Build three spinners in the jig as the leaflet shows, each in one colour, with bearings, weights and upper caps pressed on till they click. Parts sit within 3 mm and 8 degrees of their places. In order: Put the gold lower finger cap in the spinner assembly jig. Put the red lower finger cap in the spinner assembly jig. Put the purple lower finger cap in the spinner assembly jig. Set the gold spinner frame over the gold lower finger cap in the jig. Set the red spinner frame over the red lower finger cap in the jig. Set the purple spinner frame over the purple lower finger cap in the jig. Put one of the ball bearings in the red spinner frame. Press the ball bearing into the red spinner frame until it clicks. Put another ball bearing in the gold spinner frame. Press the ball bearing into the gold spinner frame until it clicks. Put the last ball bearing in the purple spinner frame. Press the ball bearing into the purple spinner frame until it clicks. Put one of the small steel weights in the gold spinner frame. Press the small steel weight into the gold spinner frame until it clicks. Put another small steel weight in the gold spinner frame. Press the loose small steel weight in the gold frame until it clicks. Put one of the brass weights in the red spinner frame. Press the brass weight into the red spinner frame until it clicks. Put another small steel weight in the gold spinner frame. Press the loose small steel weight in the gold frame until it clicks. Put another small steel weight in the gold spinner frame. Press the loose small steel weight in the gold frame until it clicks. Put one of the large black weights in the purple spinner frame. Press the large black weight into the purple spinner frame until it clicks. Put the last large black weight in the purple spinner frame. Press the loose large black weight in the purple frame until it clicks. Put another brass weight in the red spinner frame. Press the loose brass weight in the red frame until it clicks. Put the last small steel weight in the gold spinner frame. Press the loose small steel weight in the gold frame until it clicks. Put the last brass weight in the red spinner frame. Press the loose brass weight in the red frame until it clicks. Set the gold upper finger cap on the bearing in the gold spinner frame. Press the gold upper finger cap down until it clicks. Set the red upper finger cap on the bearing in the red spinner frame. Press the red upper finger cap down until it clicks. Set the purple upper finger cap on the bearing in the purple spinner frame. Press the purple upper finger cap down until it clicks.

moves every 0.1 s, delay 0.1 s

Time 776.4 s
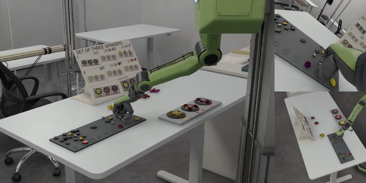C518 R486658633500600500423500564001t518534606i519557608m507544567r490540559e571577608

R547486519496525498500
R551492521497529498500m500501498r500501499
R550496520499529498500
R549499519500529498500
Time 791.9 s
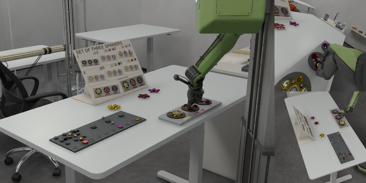C518 R565657666486599507544500590000t518535607i519557608m507543574r490540566e601551624

R500502500499498499500t500502500i500495500
Rt500503500
R500502500t500504500
R500504501t500505500
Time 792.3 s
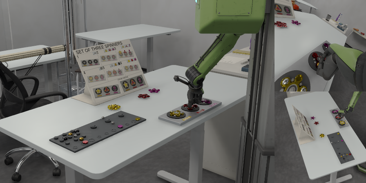C518 R565658666487599506541500591000t518537607i519552608m507543574r490540566e601551624

R500507501t500505499
R500508502t500504500
R500510503499500500500t501502499i501496499
Rt501507496i502491495m500500497r500500497
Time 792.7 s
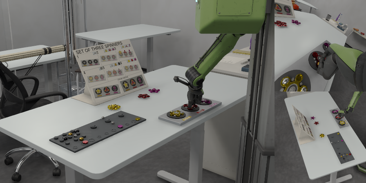C518 R565659666487599506541500591000t517540606i519552607m507543574r490540566e601552623

Rt502513493i503486492
Rt502514493i503487492m500500497r500500497
Rm500500497r500500497
Rm500500497r500500497
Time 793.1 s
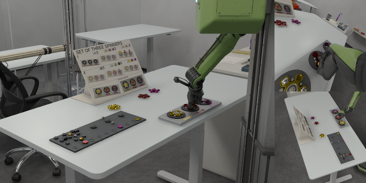C518 R565659666487599506541500591000t518540604i520550605m507543571r490540563e600553623

R499504502m500500497r500500497
R499501501500500500500i502488494
R500498501t502510496i502492496m499500500r500500501
R500495500t501502500i500501500m499500502r500500504
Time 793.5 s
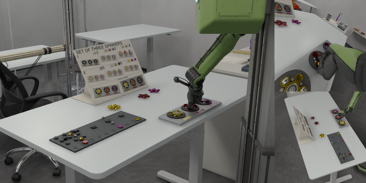C518 R565659666487599506541500591000t517540604i520550606m507543568r490540560e601553623

R500491500501500500500t500497501i499507501m500501504r500500506
R498487499501498500500t500496501m500501504
R488483497500493499500t500491501i499510501m500500502
R475481495500487498500t500492501m500500502
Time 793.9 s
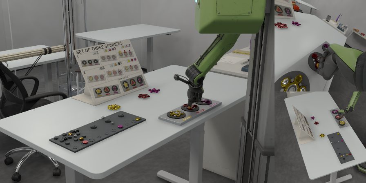C518 R564656666487599506540499592000t518538606i519556607m506544572r490540565e602549626

R460486492499482496500t500495500
R448491490498478495500t500498500m500500502
R443494489499476495500
R442496488499476495500
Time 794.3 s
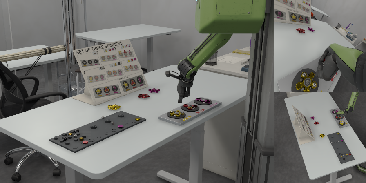C518 R549649663491600502515499599007t517531606i518563608m506544574r490540566e598547630

R443498487500477495500
R443499488500477495500
R443500488501477495500
R443501488502477495500
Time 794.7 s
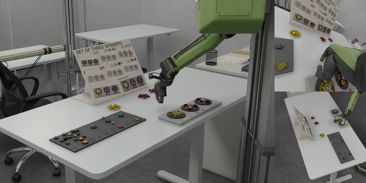C518 R524648658499600500480500598007t518531606i518563608m506544574r490540566e589556627

R443502488502478496500
R444503488502478496500
R443504488503478496500
R444506488503479496500
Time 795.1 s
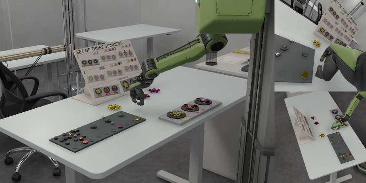C518 R499650653506600503448500586007t518531606i518563608m506544574r490540566e575568620

R445508488504478496500
R446510488504478497500
R454513490504481498500
R466515493503485498500
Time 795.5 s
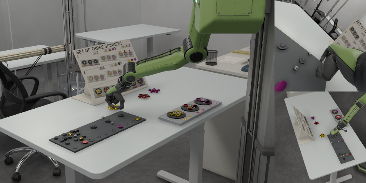C518 R474653648509599511424500565007t518531606i518563608m506544574r490540566e555576611

R481513496502490499500
R492510498
hold
R500501500
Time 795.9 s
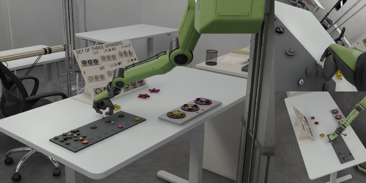C518 R464659646509598515415500552007t518531606i518563608m506544574r490540566e543577606

hold
hold
hold
R498500501
R496501502
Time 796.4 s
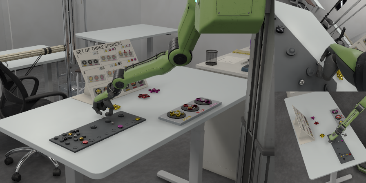C518 R464659646509598515415500552007t518531606i518563608m506544574r490540566e543577606

R496503502500499500500
R498505501
R498506500
R499507500t500504500i500496500
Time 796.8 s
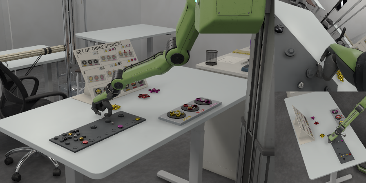C518 R463661647509598515414500551007t518531606i518563608m506544574r490540566e540577605

R501506500t500505500i500495500
R500504500i500495500
R500502500500500500500i501495500
Rt500497500i500499500
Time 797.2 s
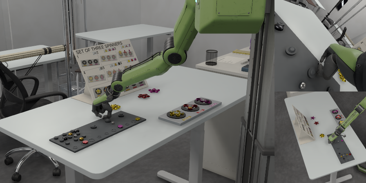C518 R462663647509599515414500551001t518535606i518559608m506544574r490540566e537576604

Rt500500498i500498498m500500499r500500499
Rt500502498i500497498m500500497r500500497
R500500500
Rm500500497r500500497
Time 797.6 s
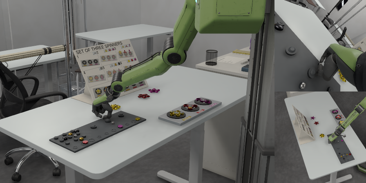C518 R462663647509599515414500551002t517534606i519557607m506544573r490540565e537576604

Rt501504498i501496498m500500497r500500497
R500497500i501495498m500500497
R500492500t501506498i501494498m500500497r500500497
R502485501501502500500t500506497i501493497m500500497r500501498
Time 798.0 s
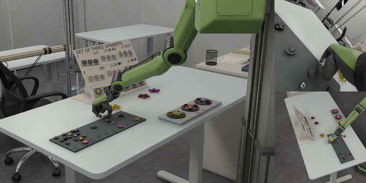C518 R462663647509598515414500551002t518534606i519557607m506544569r490540561e538576604

R507479501500504500500t500507496i501492496m500500497r500501498
R524480503499509499500t501509496i502492496m500500497
R540483505498514499500i502491495r500501498
R548488507498516499500t501510495m500501498
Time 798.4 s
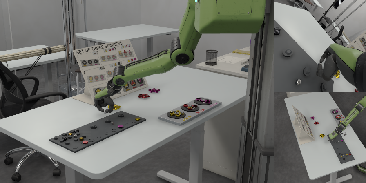C518 R467655647511598514418501557001t518534606i518557608m507544566r490541558e547577608

R551492507498517499500
R551495506498517499500
R551497506499517499500i501490495m500500499r500501499
R550499506499518499500
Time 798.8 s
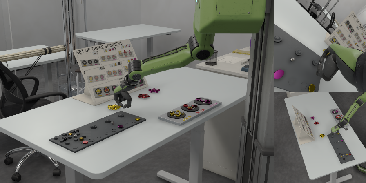C518 R489651650514599508435503576002t518534607i519557608m506545564r490542557e566573615

R550499506500518499500
R550500506501518499500
R550501506501518499500
R549502506502518500500
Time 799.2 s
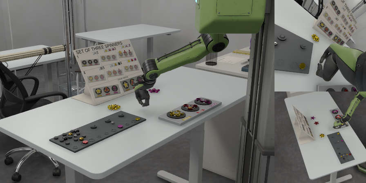C518 R512650652517599504458504591002t518534607i518557608m507545563r490543556e580566620

R549503506502518500500
R549505506502517500500
R549506505502517500500
R543507505502516500500
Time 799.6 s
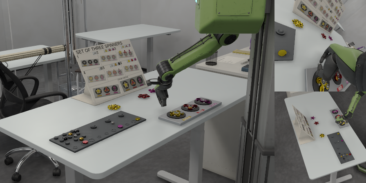C518 R533652655517598502483501599002t518534607i518557608m507545563r490543556e590560623

R534509504502513500500
R521509502501509500500
R511508501500505500500
R504505500500502500500
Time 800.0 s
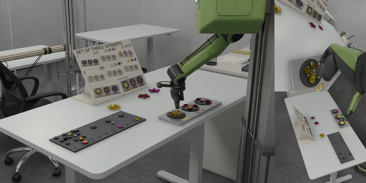C518 R549655657517599501503499600002t518534607i518557608m507545563r490543556e595558622

hold
hold
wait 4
R499501500
R499502501
